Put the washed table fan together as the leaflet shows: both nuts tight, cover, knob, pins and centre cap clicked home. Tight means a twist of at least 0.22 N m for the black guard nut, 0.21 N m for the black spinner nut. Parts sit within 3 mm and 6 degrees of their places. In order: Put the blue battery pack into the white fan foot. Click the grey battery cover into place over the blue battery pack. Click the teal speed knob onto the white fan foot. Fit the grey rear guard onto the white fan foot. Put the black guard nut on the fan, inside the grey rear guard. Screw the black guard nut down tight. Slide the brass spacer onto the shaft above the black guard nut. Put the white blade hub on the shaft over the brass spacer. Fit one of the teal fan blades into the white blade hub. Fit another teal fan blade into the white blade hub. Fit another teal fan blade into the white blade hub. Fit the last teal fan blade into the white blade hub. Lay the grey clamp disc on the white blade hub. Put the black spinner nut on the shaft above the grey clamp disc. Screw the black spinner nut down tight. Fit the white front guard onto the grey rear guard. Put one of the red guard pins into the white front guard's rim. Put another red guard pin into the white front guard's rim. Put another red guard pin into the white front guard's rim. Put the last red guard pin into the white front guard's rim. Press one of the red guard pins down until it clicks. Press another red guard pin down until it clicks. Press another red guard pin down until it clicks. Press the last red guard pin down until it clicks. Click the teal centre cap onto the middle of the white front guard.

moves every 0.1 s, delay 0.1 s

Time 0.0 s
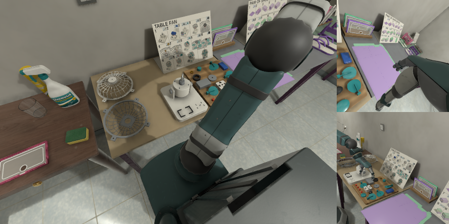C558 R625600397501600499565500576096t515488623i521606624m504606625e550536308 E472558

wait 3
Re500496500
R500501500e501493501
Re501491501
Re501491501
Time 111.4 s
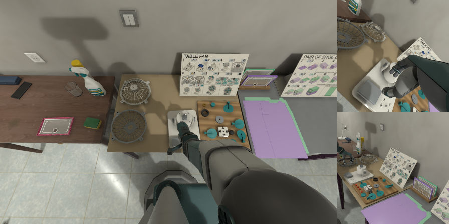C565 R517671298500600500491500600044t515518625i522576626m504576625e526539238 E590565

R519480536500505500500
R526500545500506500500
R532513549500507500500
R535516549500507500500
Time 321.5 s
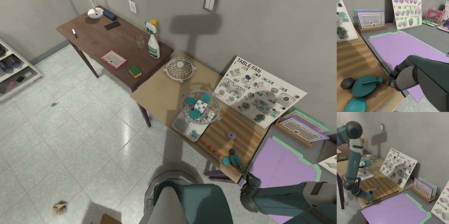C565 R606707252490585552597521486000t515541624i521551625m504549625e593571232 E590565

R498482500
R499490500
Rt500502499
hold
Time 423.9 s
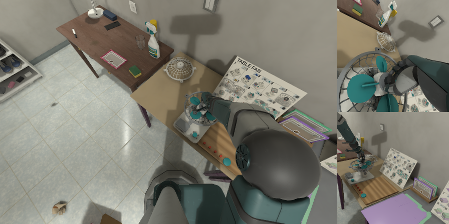C565 R552672340511599500501500600031t515526626i521574625m504569625e541553254 E590565

Rt500510499
hold
Rt500508499
Rt501516495i500492499m500495499
Rt502528490i499485497m500491497
Rt503536484i499480494m501488495
R500501502501501501500i499484495
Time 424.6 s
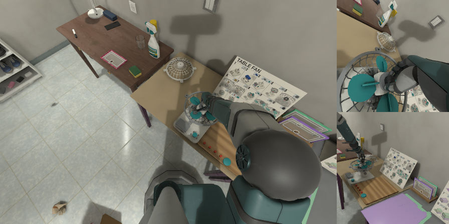C565 R552672340511599500501500600024t515530625i521570625m504569626e541553254 E590565

R501501502501504502500i499484495m501487495
R502501502500506504500
R502500502500507505500
R502500502501506504500t505533486
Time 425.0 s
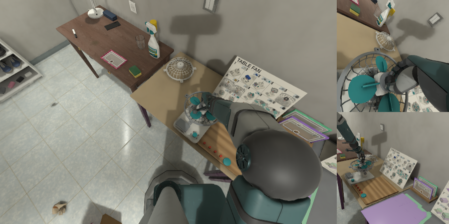C565 R552672340508600499505501600022t514531625i521568624m504569625e541553254 E590565

R502500501501505503500
R502500501501503502500
hold
Rt507534486
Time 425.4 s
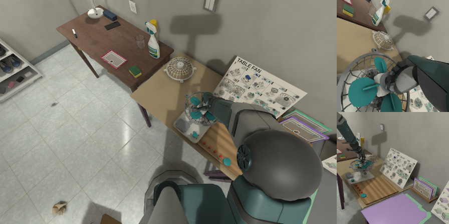C565 R552672340503600499512500599022t513531625i522568624m504568625e541553253 E590565

hold
R501500502500501501500
R502500502500503502500
R502500501501504503500
R502500501501505503500t508534486
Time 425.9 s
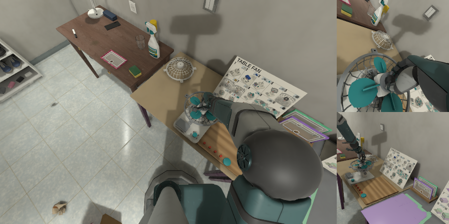C565 R552672340502600499514500599022t513531625i522568624m504568625e541553254 E590565

R502500501501505503500
hold
R502500501500502501500
Rt510534486
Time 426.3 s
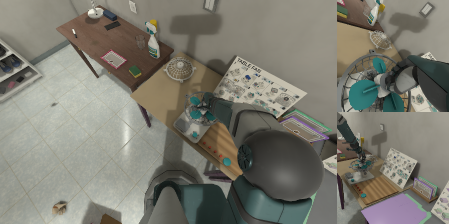C565 R552672340499600500519500598022t512531625i522568624m504568625e541553253 E590565

hold
hold
R502500501501503502500
R502500501501504503500
R502500501501505503500
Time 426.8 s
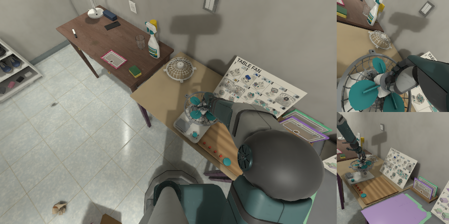C565 R552672340497600500520500598022t513531625i522568624m504568625e541553253 E590565

R502500501501505503500t511534485m500488496
R502500501501504502500
hold
hold
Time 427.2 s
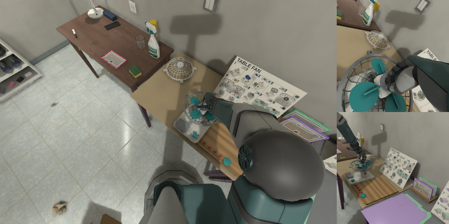C565 R552672340494600502525500597022t512531625i522568624m503568625e542553253 E590565

R502500501500503502500
R503500501501505503500t512534485i498484495
R503500501501505503500
R502500501501505503500
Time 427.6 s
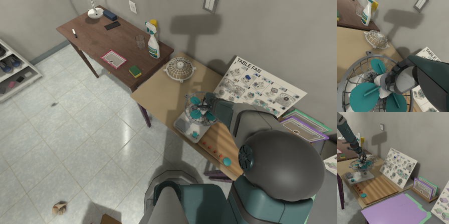C565 R552672340492600502528500596022t512531625i522568625m503567625e542553253 E590565

R502500501501504503500
Rt513534485
hold
hold
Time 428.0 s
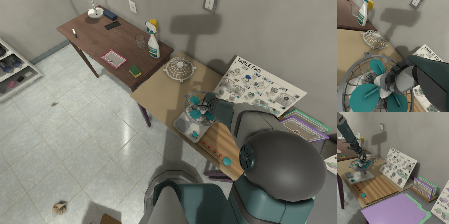C565 R552672340489599504532500595022t512531625i521568625m503567624e542553253 E590565

R502500501501503502500
R502500501501505503500
R502500501501506504500t514534485
R502501501501506504500
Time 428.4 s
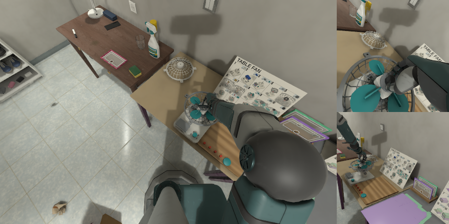C565 R552672340487599505535500594022t512531625i521568625m503567624e542553253 E590565

hold
hold
R502501501501503502500t515535485
R502501501501505503500
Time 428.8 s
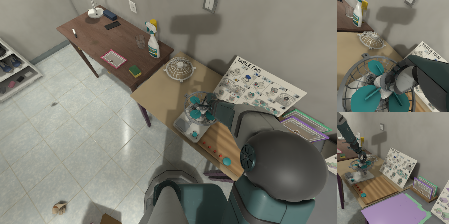C565 R552672340485599506538500592022t512531625i521568625m504567624e542553253 E590565

R502501501501505503500
R502501501501505503500
Rt516535485m500490498
hold
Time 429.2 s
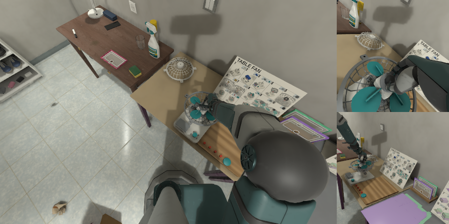C565 R553672340482598508543500590022t512531625i521568625m504567624e542553253 E590565

hold
Rt509519495i499492498m500495499
Rt499500500i500499500m500499500
Rt500498500i500502500m500502500
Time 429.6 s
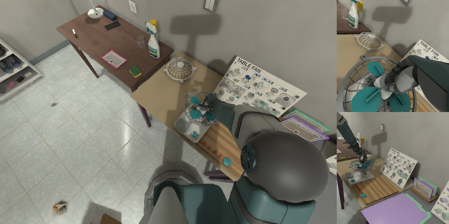C565 R553672340482598508543500590022t512530625i521569625m503567624e542553253 E590565

Rt500496500i500504500m500505500
Rt502486499i500511500m500512500
Rt503473498i500523500m501527500
Rt504473498i500517500m501528500
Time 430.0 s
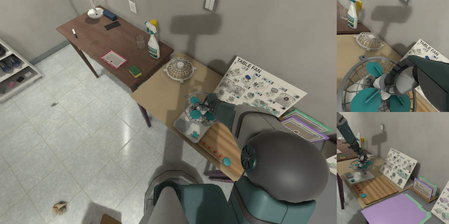C565 R553672340482598509544500590039t512521625i521576625m503574624e543553253 E590565

Rt502487499i500507500m501516500
Rt501499500i500499500m500498501
hold
Rm500494501
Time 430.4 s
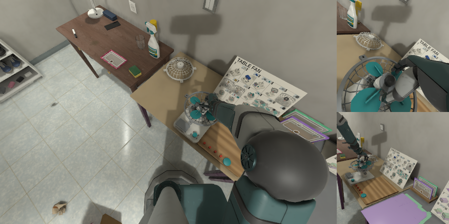C565 R553672340481598509544500590072t515504624i521588625m504593625e543553253 E590565

hold
R500497500
R500491500500499499500
R499488500499495497500
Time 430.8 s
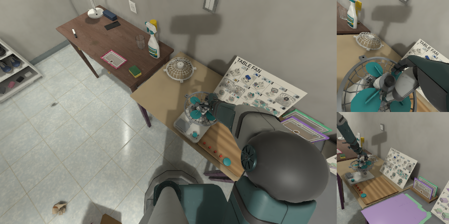C565 R553671340481598509544500590069t515505624i521588625m504589625e542553253 E590565

R498489500498490493500
R498492500497487491500
R498493501497485489500
R498493501497486490500
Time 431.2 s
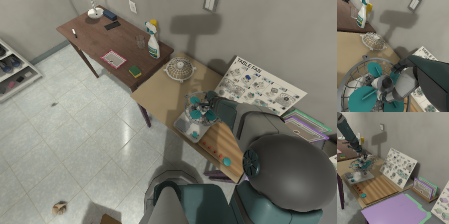C565 R553667340491600503530499595069t515505624i521588625m504589625e542551251 E590565

R499495501498490493500
R499498500498494496500
hold
hold
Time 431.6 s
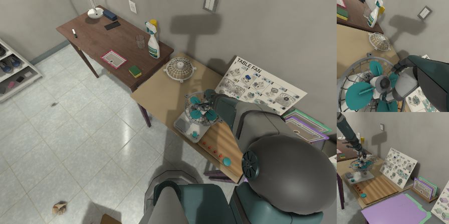C565 R552666340500600500517500599069t515505624i521588625m504589625e541550250 E590565

hold
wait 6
R500504500501502501500
R501509500502504503500
R501514499503506504500
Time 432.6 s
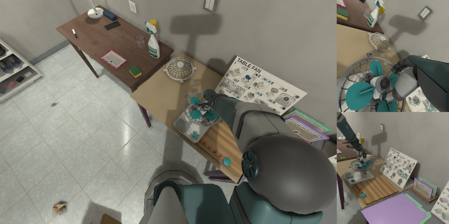C565 R552666340499600500518500598069t515505624i521588625m504589625e541551251 E590565

R501517499503507504500
R501515499502505503500
R501511500
R500506500
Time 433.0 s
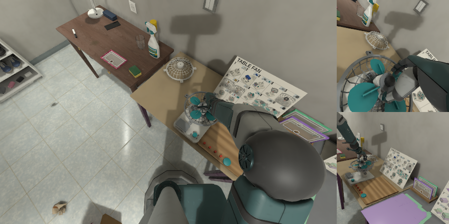C565 R552672340494600504526498597069t515505624i521588625m504589625e542554253 E590565

hold
hold
hold
Rt500506500i500495500m500495500
hold
